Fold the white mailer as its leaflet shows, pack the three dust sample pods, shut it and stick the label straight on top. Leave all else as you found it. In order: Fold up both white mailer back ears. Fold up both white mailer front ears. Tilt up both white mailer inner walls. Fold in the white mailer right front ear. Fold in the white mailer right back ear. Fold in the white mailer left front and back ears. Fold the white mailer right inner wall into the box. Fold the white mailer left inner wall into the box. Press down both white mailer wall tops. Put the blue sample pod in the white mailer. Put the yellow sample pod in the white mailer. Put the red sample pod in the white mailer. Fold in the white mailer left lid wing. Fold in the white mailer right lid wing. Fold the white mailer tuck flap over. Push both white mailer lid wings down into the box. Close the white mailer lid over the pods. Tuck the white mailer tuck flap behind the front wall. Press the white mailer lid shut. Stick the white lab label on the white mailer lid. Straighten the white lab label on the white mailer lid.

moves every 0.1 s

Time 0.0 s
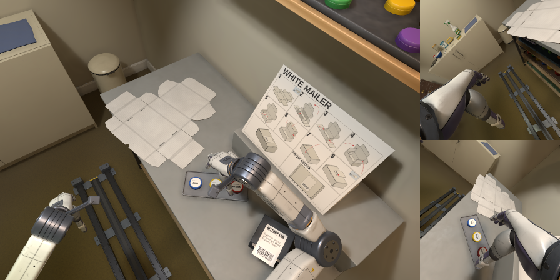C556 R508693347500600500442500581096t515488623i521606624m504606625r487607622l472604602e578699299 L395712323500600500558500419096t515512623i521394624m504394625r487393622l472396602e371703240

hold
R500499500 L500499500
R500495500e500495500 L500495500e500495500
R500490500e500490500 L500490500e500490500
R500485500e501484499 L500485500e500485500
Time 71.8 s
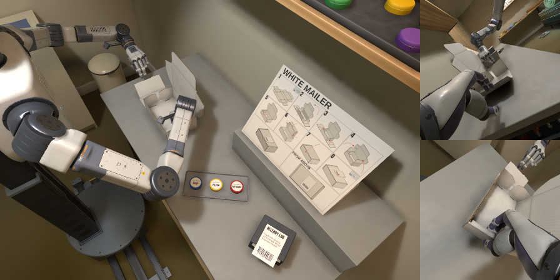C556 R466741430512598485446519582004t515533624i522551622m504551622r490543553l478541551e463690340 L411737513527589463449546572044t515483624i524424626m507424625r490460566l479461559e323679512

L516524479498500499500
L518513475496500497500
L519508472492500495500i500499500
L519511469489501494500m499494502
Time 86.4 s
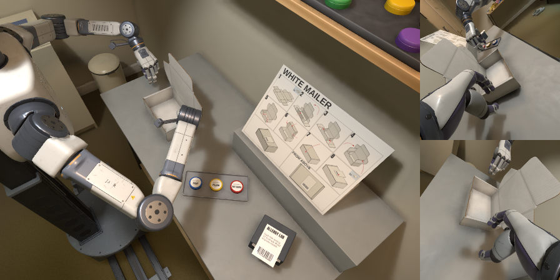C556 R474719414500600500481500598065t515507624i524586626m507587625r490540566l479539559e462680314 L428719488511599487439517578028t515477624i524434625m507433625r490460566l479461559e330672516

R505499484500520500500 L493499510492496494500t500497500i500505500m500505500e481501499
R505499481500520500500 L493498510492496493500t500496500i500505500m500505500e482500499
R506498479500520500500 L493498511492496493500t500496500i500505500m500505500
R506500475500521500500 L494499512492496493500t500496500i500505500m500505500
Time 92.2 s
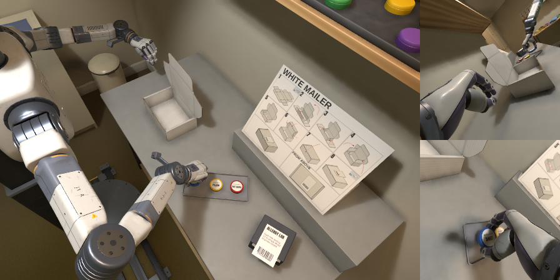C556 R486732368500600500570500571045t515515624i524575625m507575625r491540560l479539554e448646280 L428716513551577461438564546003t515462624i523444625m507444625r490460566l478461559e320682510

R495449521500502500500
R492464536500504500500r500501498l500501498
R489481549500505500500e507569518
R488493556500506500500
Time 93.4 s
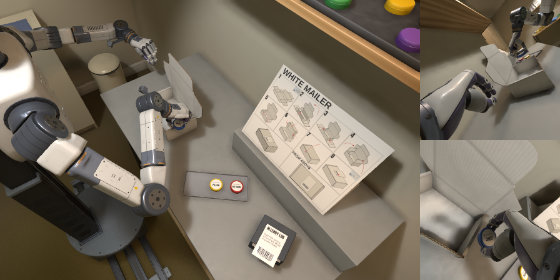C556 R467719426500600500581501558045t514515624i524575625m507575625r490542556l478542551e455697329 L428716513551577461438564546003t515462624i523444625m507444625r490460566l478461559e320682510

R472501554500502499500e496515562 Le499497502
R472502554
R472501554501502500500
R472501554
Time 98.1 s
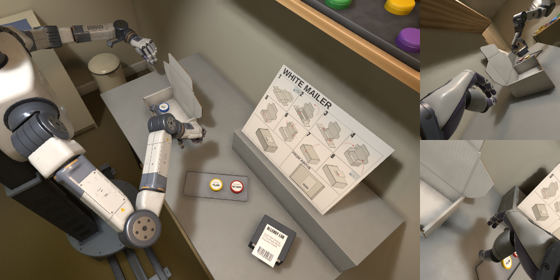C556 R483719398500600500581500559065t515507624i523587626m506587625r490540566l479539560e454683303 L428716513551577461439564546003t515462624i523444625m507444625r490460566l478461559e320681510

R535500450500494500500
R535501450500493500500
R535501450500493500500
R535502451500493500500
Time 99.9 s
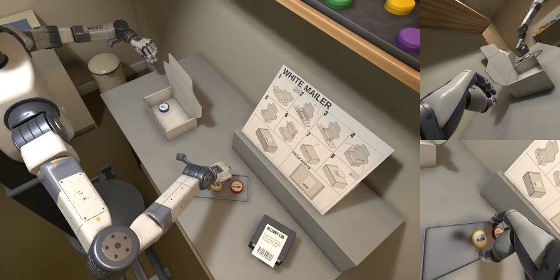C556 R507733365500600500570500571065t515507624i523587626m506587625r490540566l479539560e449655282 L428716513551577461438564546003t515462624i523444625m507444625r490460566l478461559e320681510

hold
R500510501
R499520501
R499525501
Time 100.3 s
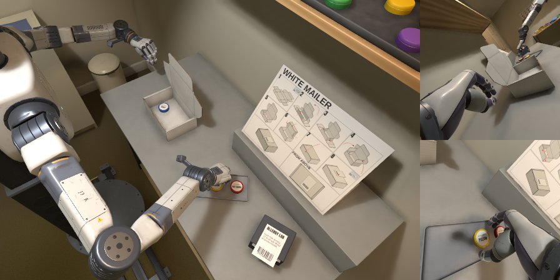C556 R506737366500600500570500571065t515507624i523587626m506587625r490540566l479539560e449657283 L428716513551577461438564546003t515462624i523444625m507444625r490460566l478461559e320681510

R500522501
R500519500
R499518500
R500512500
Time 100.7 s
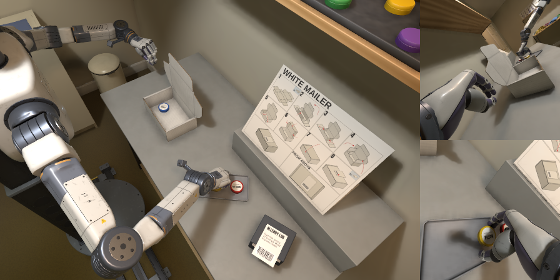C556 R506745366500600500570500571065t515507624i523587626m506587625r490540566l479539560e449663284 L428716513551577461438564546003t515462624i523444625m507444625r490460566l478461559e320681510

hold
hold
Ri501501499
hold
Rt500505500i500496500m500495500
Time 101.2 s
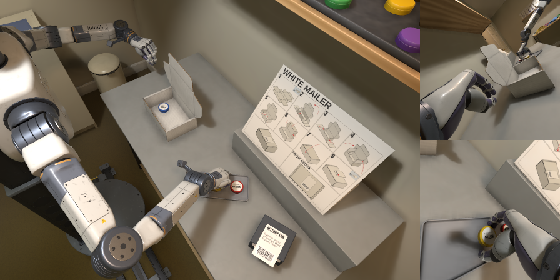C556 R507745366500600500570500571065t515506624i524587625m506587625r490540566l479539560e449664285 L428716513551577461439564546003t515462624i523444625m507444625r490460566l478461559e320681510

Ri500494500
hold
Rt500505500i500495500m500495500
Ri500495500m500495500
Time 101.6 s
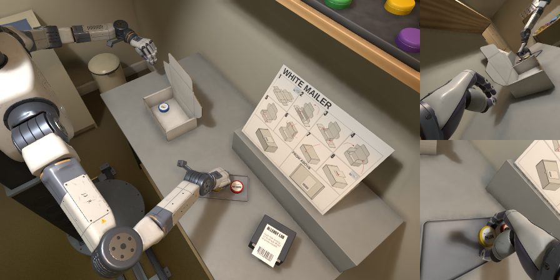C556 R507745366500600500570500571056t515510624i524581625m506581625r490540566l479539560e449664285 L428716513551577461439564546003t515462624i523444625m507444625r490460566l478461559e320681510

Rt500505500i500495500
Rt500505500i500495500m500495500
Rt500505500i500495500m500496500
Rt500505500i500495500m500496500
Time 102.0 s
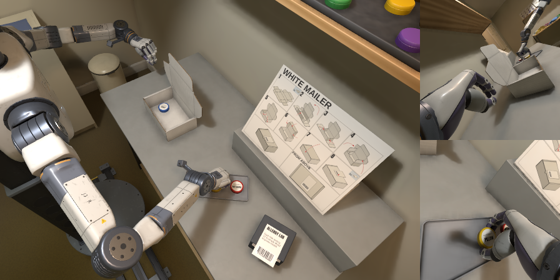C556 R507745366500600500570500571048t515512624i524576625m506575625r490540566l479539560e449664285 L428716513551577461439564546003t515462624i523444625m507444625r490460566l478461559e320681510

Rt501500500i500495500m500496500
Rt500499500i500498500m500501500
Rt500506500m500499500l500500499
Rt500513499i499497499m500497499r500500497l500500497
Rt501518498i499494499m500493498
R499495499t501516498
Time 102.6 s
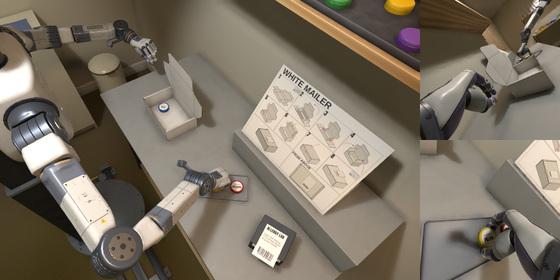C556 R506745366500600500570500571046t515514624i524575625m506575625r490540563l479540557e449664285 L428716513551577461439564546003t515462624i523444625m507444625r490460566l478461559e320681510

R500482500t501516498i499492499m500492498r500500497l501500498
R501464500l501501498
R500448501r500500497l501501498
R494444508500501500500r500500497l500500498
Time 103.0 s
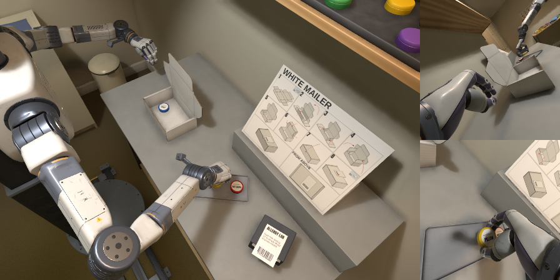C556 R506731366500600500570500571045t515514624i524575625m506574625r491540560l479540555e449655282 L428716513551577461438564546003t515462624i523444625m507444625r490460566l478461559e320681510

R485450522500502500500
R475466536500504501500r500501497l500500498
R468483546500505500500
R465495551500505500500
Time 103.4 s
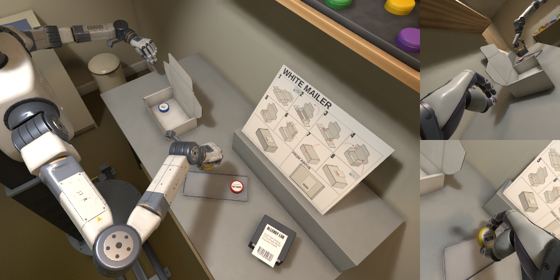C556 R497719379500600500574500567045t515514624i524575625m506574625r491541557l479540553e451656284 L428716513551577461438564546003t515462624i523444625m507444625r490460566l478461559e320681510

R464499553500505500500r499501499l500501499
R464499554500505500500
R463499554500505500500e509553549
R464500553500505500500r500501499l500501499
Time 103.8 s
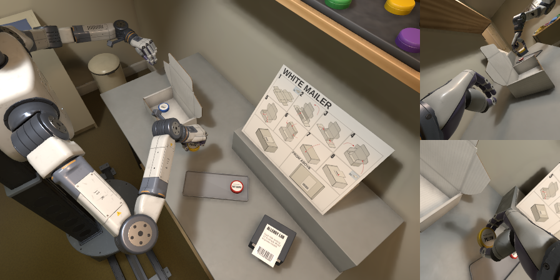C556 R483719399500600500578500562045t515514624i524575625m506574625r490542557l478541552e454679299 L428716513551577461438564546003t515462624i523444625m507444625r490460566l478461559e320681510

R464500554500504500500
R465501554500504500500
R466501555
R467502555500502500500
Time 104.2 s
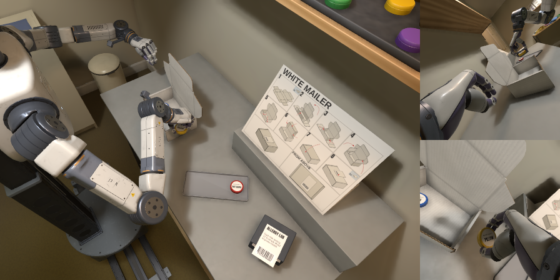C556 R469719420500600500581500558045t515514624i524575625m506574625r490542556l478542551e455694322 L428716513551577461438564546003t515462624i523444625m507444625r490460566l478461559e320681510

R467502555500502500500e498522566
R467502555e495517566
R467502556500502500500e492512566
R468504554
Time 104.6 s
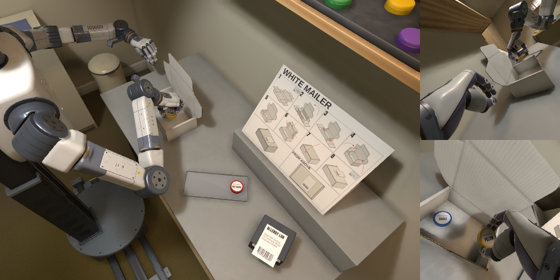C556 R456720441500600500583500556045t515514624i524575625m506574625r490542556l478542551e452702347 L428716513551577461438564546003t515462624i523444625m507444625r490460566l478461559e320681510

R469509552500502500500
R476521540
R486536523
R495546508
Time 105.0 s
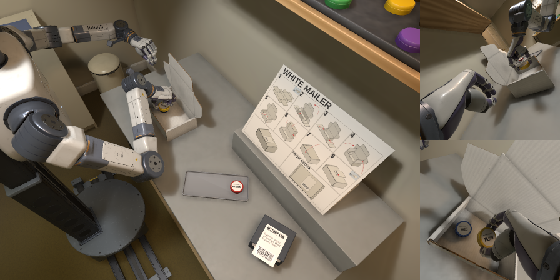C556 R448729454500600500584500555045t515514624i524575625m506574625r490542556l478542551e446705363 L428716513551577461438564546003t515462624i523444625m507444625r490460566l478461559e320681510

R500548500e490509488
R500542499e493507489
R501532499
R499521500
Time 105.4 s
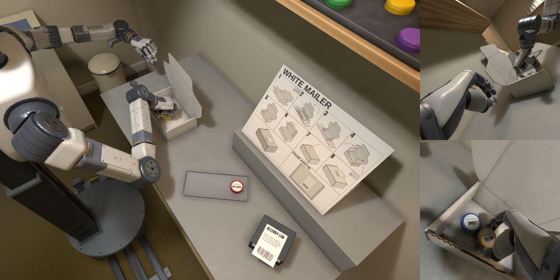C556 R448744454500600500583500555045t515514624i524575625m506574625r490542556l478542551e442708359 L428716513551577461438564546003t515462624i523444625m507444625r490460566l478461559e320681510

hold
R500503499
hold
hold
Rt500508499i500496499m500496499
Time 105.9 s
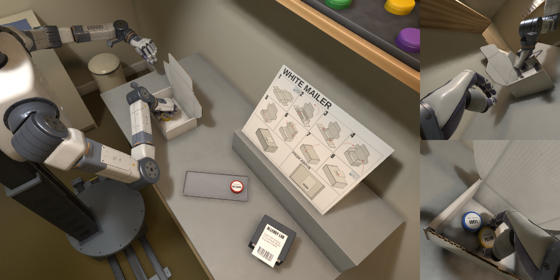C556 R448745454500600500583500555045t515514624i524575625m506574625r490542556l478542551e442709358 L428716513551577461438564546003t515462624i523444625m507444625r490460566l478461559e320681510

Rt499500500i500500501m500499500
Rt500498500i500502500m500502500
Rt500496500i500505500m500504500
Rt500492500i500512500m500512500r500499502l500499501
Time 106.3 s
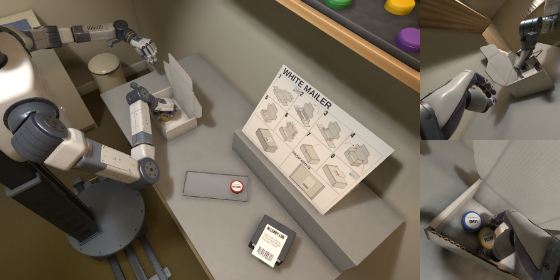C556 R448745454500600500583500555049t515511624i524576625m506576625r490542556l478542551e442709358 L428716513551577461438564546003t515462624i523444625m507444625r490460566l478461559e320681510

Rt500492500i500514500r500497503l501498505
Rt500492499i500513499r500498506l500499503
Rt501500500i499509499l501498504
R500494500i500501500m500502501r500500503l501498503
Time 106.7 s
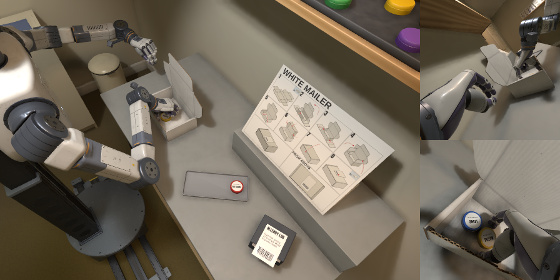C556 R448745454500600500583500555069t515504624i524591625m506585625r490540561l478540555e442709358 L428716513551577461438564546003t515462624i523444625m507444625r490460566l478461559e320681510

R500482500t500503501i500497501m500503501r500500502l501498503
R501465501t500502500i500495500r500500502l500500502
R501451501i500497500m500500499r500500502l500500502
R504447495i500498500m500499500r500500502e515487510
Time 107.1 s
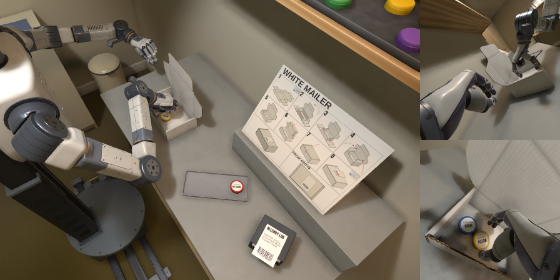C556 R448734454500600500584500555065t515507624i524587625m506588626r490540564l479539558e444707360 L428716513551577461438564546003t515462624i523444625m507444625r490460566l478461559e320681510

R509452483m500499500r500500502e518487498
R518465469e519489480
R525481457l500501501e516492461
R530494450e513492448
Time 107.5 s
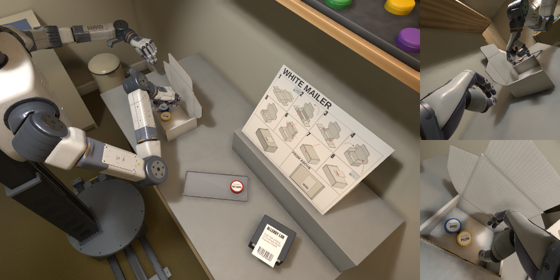C556 R454720444500600501583499555065t515507624i524586625m506587625r490540566l479539559e450703355 L428716513551577461439564546003t515462624i523444625m507444625r490460566l478461559e320681510

R531499447e511490441
R531499447
R531498448
R532498448
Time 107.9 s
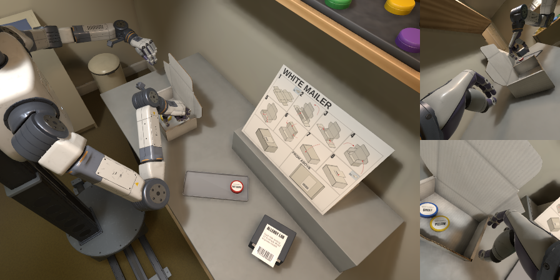C556 R466719425500600500583500555064t515507624i524586625m506587625r490540566l479539560e454698332 L428716513551577461439564546003t515462624i523444625m507444625r490460566l478461559e320681510

R533499449
R535499450500499500500
R538500453500497500500e500464445
R542500456500496500500
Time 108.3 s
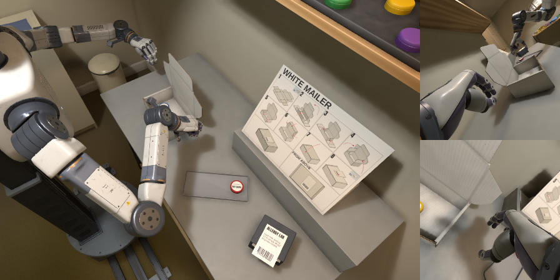C556 R480719406500600500582500557064t515507624i524586625m506587625r490540566l479539560e454688310 L428716513551577461439564546003t515462624i523444625m507444625r490460566l478461559e320681510

R545500458500495500500
R545500459500495500500
R545500459500495500500
R545500459500495500500
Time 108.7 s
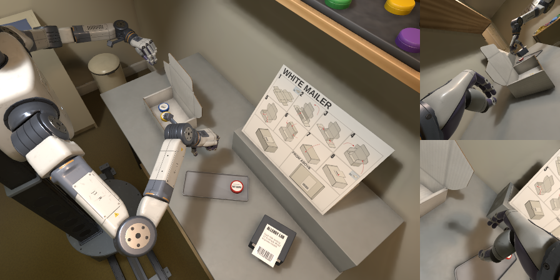C556 R497719390500600500578500562064t515507624i524586625m506587625r490540566l479539560e454673295 L428716513551577461439564546003t515462624i523444625m507444625r490460566l478461559e320681510

R545501459500495500500
R545500459500495500500
R545501459500495500500
R544505460500495499500
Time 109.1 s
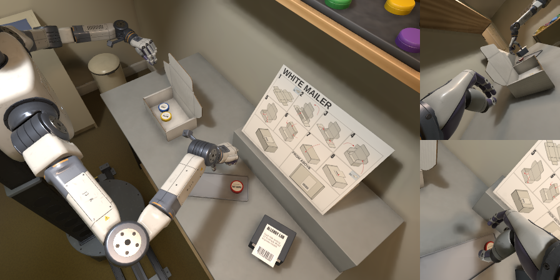C556 R514719375499600500574501567064t515507624i524586625m506587625r490540566l479539560e453663288 L428716513551577461439564546003t515462624i523444625m507444625r490460566l478461559e320681510

R540513464500495499500
R531525472
R519538484500498500500
R507537493
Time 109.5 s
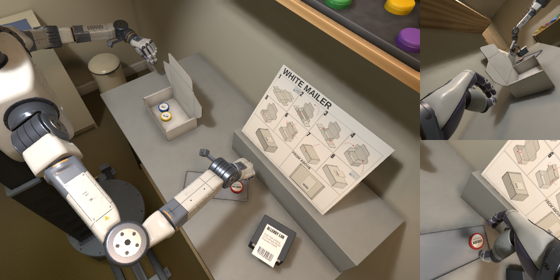C556 R527727364500600500571500571064t515507624i524586625m506587625r490540566l479539560e453665289 L428716513551577461438564546003t515462624i523444625m507444625r490460566l478461559e320681510

R501523498
hold
hold
hold
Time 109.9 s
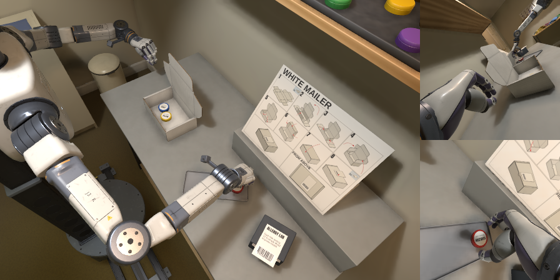C556 R527733364500600500570500571064t515507624i524586625m506587625r490540566l479539560e453667290 L428716513551577461438564546003t515462624i523444625m507444625r490460566l478461559e320681510

R500510501
R500520501
R499525501
R500522501
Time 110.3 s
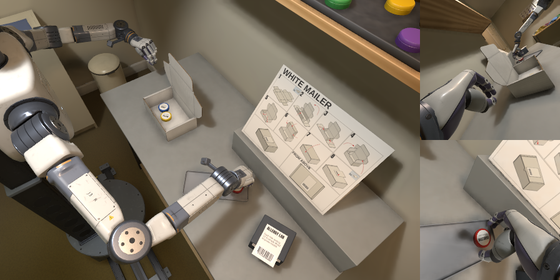C556 R527739364500600500571500571064t515507624i524586625m506587625r490540566l479539560e453671292 L428716513551577461438564546003t515462624i523444625m507444625r490460566l478461559e320681510

R499520500
R500518500
R500511500
R500505500
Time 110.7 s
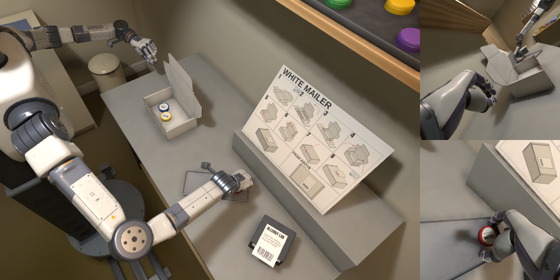C556 R527745364500600500570500571064t515507624i524586625m507586625r490540566l479539560e452674294 L428716513551577461438564546003t515462624i523444625m507444625r490460566l478461559e320681510

hold
hold
Rt500505500i500495500m500495500
hold
Rt500505500i500495500
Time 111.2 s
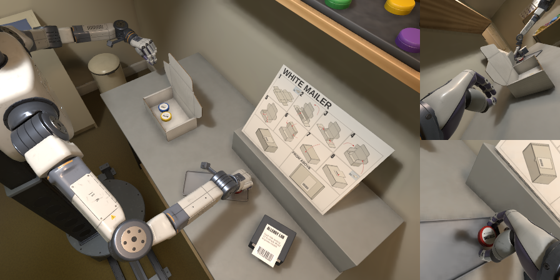C556 R527745364501600500570500571059t515509624i524583625m506584625r490540566l479539560e452674293 L428716513551577461439564546003t515462624i523444625m507444625r490460566l478461559e320681510

Rt500505500i500495500m500495500
Rt500505500i500495500m500495500
Ri500495500
Rt500504500i500495500m500495500
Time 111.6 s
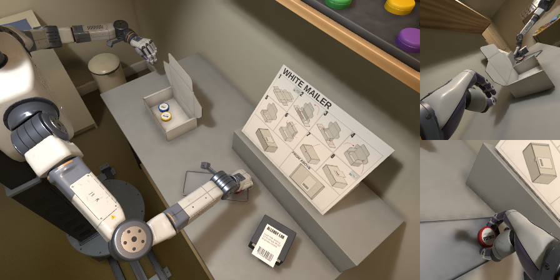C556 R527745364500600500570500571051t515513624i524579625m506578625r490540566l479539560e452674293 L428716513551577461439564546003t515462624i523444625m507444625r490460566l478461559e320681510

Rt500504500i500495500m500495500
Rt500505500i500495500
Rt499500500i500495500m500501500
Rt500501500i500499500m500499500
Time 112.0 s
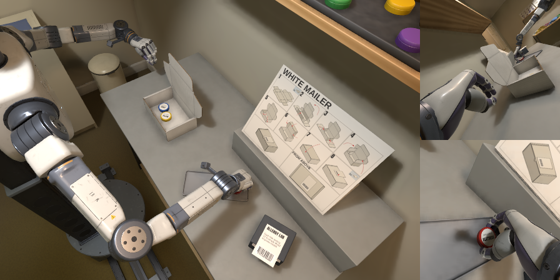C556 R527745364500600500571500571048t515513624i524576626m506576625r490540566l479539560e452674293 L428716513551577461439564546003t515462624i523444625m507444625r490460566l478461559e320681510

Rt500507499i499497499m500497499r500501499l500500499
Rt501513499i499495499m500494499r500500497l500500497
Rt501516498i499493499m500493498l501500497
R500496500r500500497
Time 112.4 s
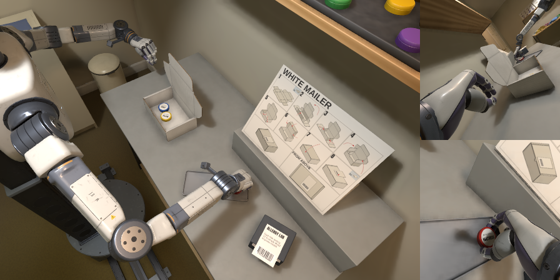C556 R527745364500600500571500571045t515515624i524576625m506575625r490540563l479539557e452674293 L428716513551577461439564546003t515462624i523444625m507444625r490460566l478461559e320681510

R500485500t501516498i500492499m500492498r500500497l501501498
R500467500t501515498r500500497l500500498
R500451500r500500497l500500498
R494445505r500500497l500500498
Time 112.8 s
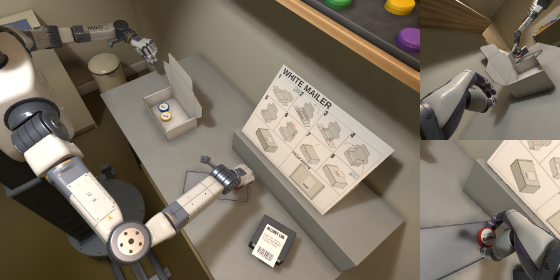C556 R527732364500600500571500571045t515515624i524575625m507575625r490540560l479540555e453668291 L428716513551577461438564546003t515462624i523444625m507444625r490460566l478461559e320681510

R486448513500501500500
R474463524500502500500i499493499r500501498l500501498
R465479533500503500500
R457493539500504501500
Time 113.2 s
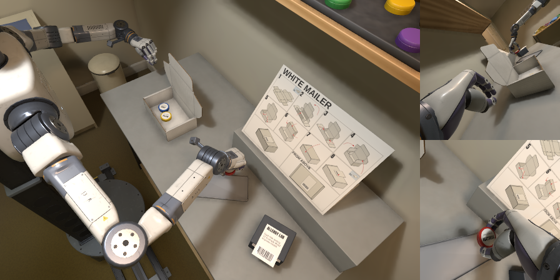C556 R516719373501600500573500569045t515515624i524575625m507575625r491541558l479541553e453662288 L428716513551577461438564546003t515462624i523444625m507444625r490460566l478461559e320681510

R455499541500504501500r499501499l500501498
R455500541501504500500
R455500541501503500500
R455500541500503500500r500501499e504529522
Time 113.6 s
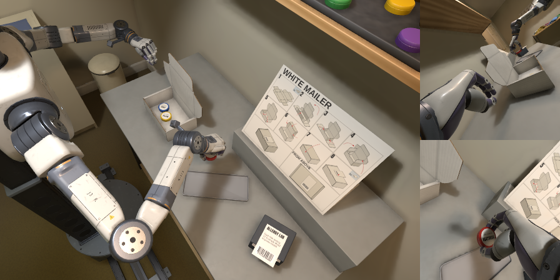C556 R499719388500600500576499565045t515515624i524575625m507575625r490541557l478542551e453670292 L428716513551577461438564546003t515462624i523444625m507444625r490460566l478461559e320681510

R455499541500504501500e505532528
R456499541500504500500e505534533
R456500542500504500500
R458500544500503500500
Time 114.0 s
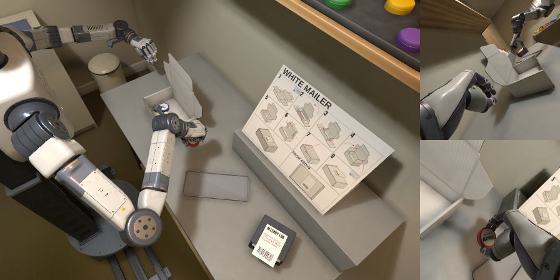C556 R482719404501600501579499561045t515515624i524575625m507575625r490542556l478542551e455683304 L428716513551577461438564546003t515462624i523444625m507444625r490460566l478461559e320681510

R462500546500503501500
R467502550499503501500
R471502553499503500500
R474502555
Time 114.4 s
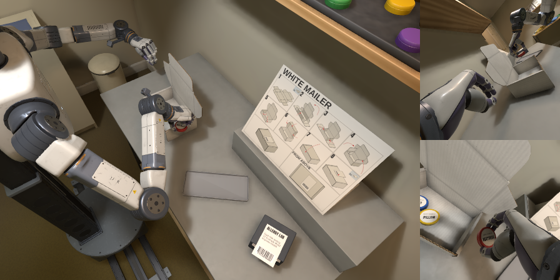C556 R469719423500600500582500557045t515515624i524575625m507575625r490542556l478542551e455696326 L428716513551577461438564546003t515462624i523444625m507444625r490460566l478461559e320681510

R475502555500502500500
R477507552500502500500e494512557
R479515547500502500500e491510548
R485527534500502500500e488510529
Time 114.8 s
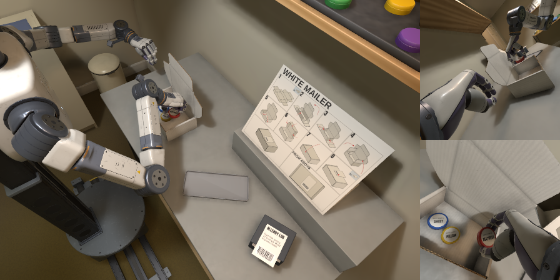C556 R461723442500600499583500555045t515515624i524575625m507575625r490542556l478542551e452701348 L428716513551577461438564546003t515462624i523444625m507444625r490460566l478461559e320681510

R492538518e486512509
R497544505e487511494
R499544500e489510489
R500537499t502515498r500501499
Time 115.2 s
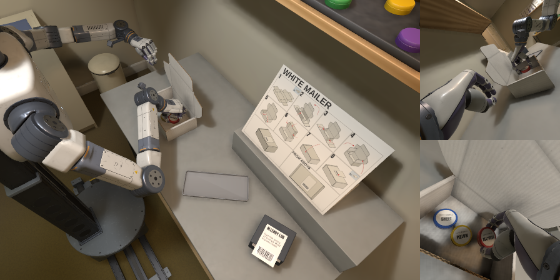C556 R459739444500600500584501555045t515515624i524575625m507575625r490542556l478542551e447706349 L428716513551577461438564546003t515462624i523444625m507444625r490460566l478461559e320681510

R500529500
R500519500
hold
hold
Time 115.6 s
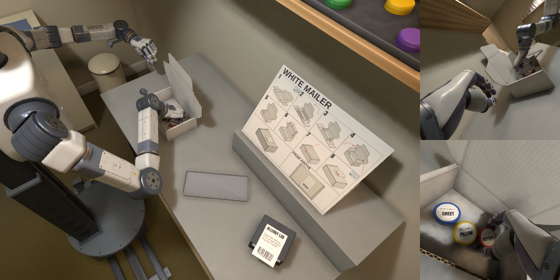C556 R459745445500600500584500555045t516515624i524575625m507574625r490543556l478542551e445707348 L428716513551577461438564546003t515462624i523444625m507444625r490460566l478461559e320681510

hold
hold
Le500504497
Le501512493
Le503519488
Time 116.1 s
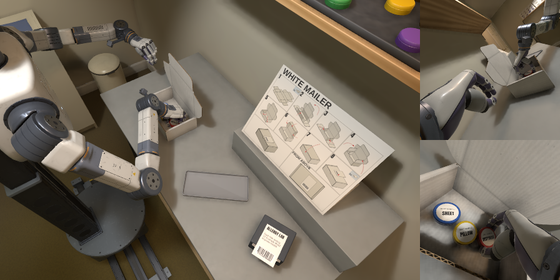C556 R459745444500600500584500555045t516515624i524575625m507574625r490543556l478542551e445707348 L428716513551577461439564546003t515462624i523444625m507444625r490460566l478461559e320683509

Le504522485
Le506523484
Le508523483
Le509522483
